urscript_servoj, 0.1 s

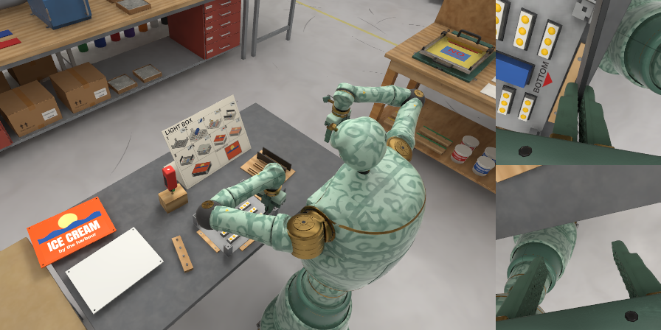R joints 117 77 -99 134 -117 118 18, 319 -313 317, 0 0 -100, 0 -100 0, 68. L joints 78 26 -94 124 106 -108 -127, 315 63 144, 0 0 -100, -99 -17 0, 4. Torso joints 393. Base. Camera -185 758 1305, 46 -50 -73, -70 -71 5
servoj([2.0499, 1.3391, -1.7198, 2.3401, -2.0344, 2.0668, 0.3083]) # right
rq_move(98) # right
servoj([1.3536, 0.4585, -1.6356, 2.1587, 1.8451, -1.8849, -2.2251]) # left
rq_move(245) # left
set_torso([0.393])
set_base([0.000, 0.000, 0.0000])

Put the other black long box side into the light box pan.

servoj([2.0500, 1.3415, -1.7205, 2.3398, -2.0358, 2.0673, 0.3052]) # right
servoj([1.3118, 0.6086, -1.6067, 2.1972, 1.8134, -1.8776, -2.4645]) # left
rq_move(254) # left
set_base([0.000, 0.000, 0.0001])
